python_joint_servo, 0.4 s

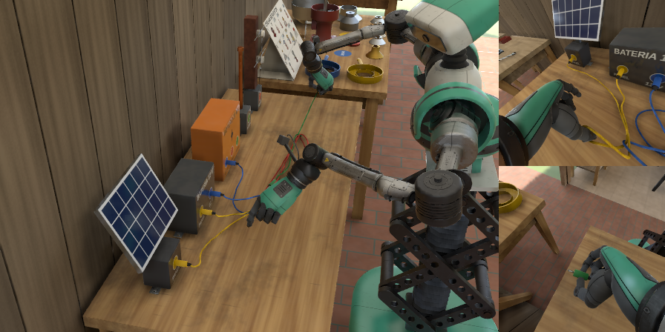R joints 110 65 -119 83 -98 95 23, 470 -517 869, 33 -38 -86, -94 -9 -32, 3, tips 18 33 107, 19 57 108, 7 46 62, -10 43 56, -22 42 50. L joints 40 84 -43 124 40 -71 109, 496 375 900, 28 -20 -94, -57 -82 0, 54, tips 15 0 125, 15 -94 125, 6 -43 74, -10 -40 66, -21 -39 60. Torso joints 231. Base. Camera 258 1546 1807, 20 -82 -53, -97 -23 0
right.servo_j([1.914, 1.140, -2.085, 1.450, -1.707, 1.665, 0.409])
right.gripper.move(0.003)
right.move_thumb(0.018, 0.033, 0.107)
right.move_index(0.019, 0.057, 0.108)
right.move_middle(0.007, 0.046, 0.062)
right.move_ring(-0.010, 0.043, 0.056)
right.move_little(-0.022, 0.042, 0.050)
left.servo_j([0.698, 1.474, -0.747, 2.157, 0.690, -1.239, 1.902])
left.gripper.move(0.054)
left.move_thumb(0.015, 0.000, 0.125)
left.move_index(0.015, -0.094, 0.125)
left.move_middle(0.006, -0.043, 0.074)
left.move_ring(-0.010, -0.040, 0.066)
left.move_little(-0.021, -0.039, 0.060)
torso.move(0.231)
base.move(0.000, 0.000, 0.000)

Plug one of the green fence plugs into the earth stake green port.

right.servo_j([1.913, 1.141, -2.085, 1.449, -1.707, 1.664, 0.406])
right.gripper.move(0.000)
right.move_thumb(0.019, 0.041, 0.103)
right.move_index(0.020, 0.047, 0.102)
right.move_middle(0.007, 0.045, 0.062)
left.servo_j([0.744, 1.605, -0.684, 2.208, 0.871, -1.197, 1.801])
left.move_thumb(0.015, 0.001, 0.125)
left.move_ring(-0.010, -0.041, 0.066)
left.move_little(-0.022, -0.039, 0.060)
